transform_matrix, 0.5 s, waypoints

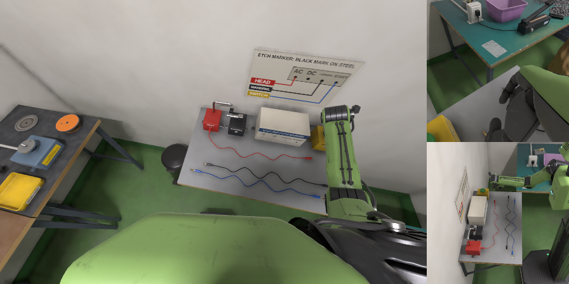R 455 -498 175, 37 -27 -89, -88 -40 -24, 16, tips 18 25 106, 17 69 108, 6 44 74, -10 41 66. Base. Camera 115 3 800, 48 2 -87, 4 -100 0
matrix: 0.286 -0.884 0.369 0.455 -0.876 -0.397 -0.274 -0.498 0.388 -0.245 -0.888 0.175; gripper: 0.016; thumb: 0.018 0.025 0.106; index: 0.017 0.069 0.108; middle: 0.006 0.044 0.074; ring: -0.010 0.041 0.066
base: 0.000 0.000 0.000

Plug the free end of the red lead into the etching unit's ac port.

matrix: 0.185 -0.938 0.294 0.467 -0.929 -0.264 -0.258 -0.500 0.320 -0.226 -0.920 0.037
